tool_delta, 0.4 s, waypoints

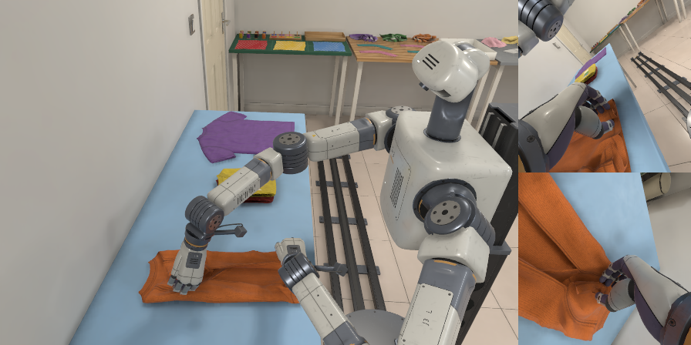R -188 782 682, -38 81 44, -1 47 -88, 21, tips 15 29 124, 21 65 125, 4 65 125, -13 65 121, -28 66 109. L 104 789 737, -1 94 35, 2 35 -93, 22, tips 15 -29 124, 21 -65 125, 4 -65 125, -13 -66 122, -27 -67 109. Base. Camera 816, 0 55 84, 100 -1 0

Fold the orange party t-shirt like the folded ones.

R499507493479506515510t500495500i500505500m500506500r500505500l500505500 L500511491480500499509t500505500i500496500m500496500r500496500l500494500
